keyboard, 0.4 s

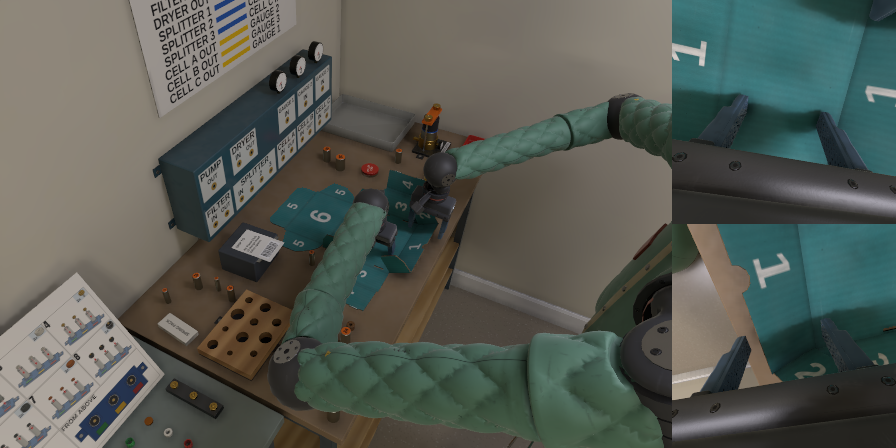R 266 995 1036, -5 100 2, -88 -5 47, 78. L 127 1017 987, 15 95 29, 88 0 -48, 76. Camera 1034, 1 69 73, 100 -1 0

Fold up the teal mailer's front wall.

R> a13 f13 w6 k1
